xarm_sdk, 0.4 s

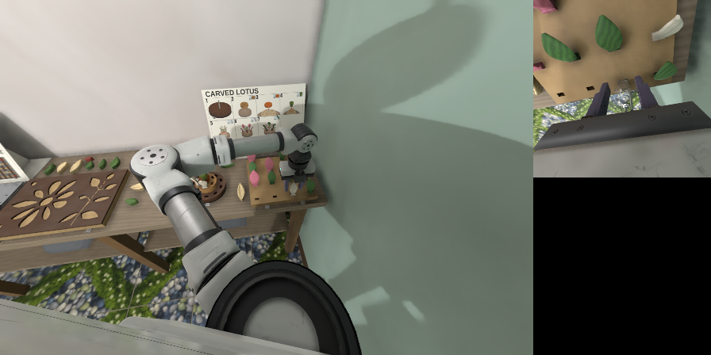R 668 -21 858, 0 0 -100, 31 -95 0, 44. Base. Camera 247 13 1388, 64 10 -76, 16 -99 0
arm.set_servo_cartesian([668.1, -21.0, 857.5, -179.9, 0.2, 18.0])
arm.set_gripper_position(342)
base.move(0.0, 0.0, 0.0)

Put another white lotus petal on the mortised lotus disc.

arm.set_servo_cartesian([667.6, -20.9, 857.7, -180.1, 0.3, 18.0])
arm.set_gripper_position(202)
base.move(0.1, 0.3, 0.0)
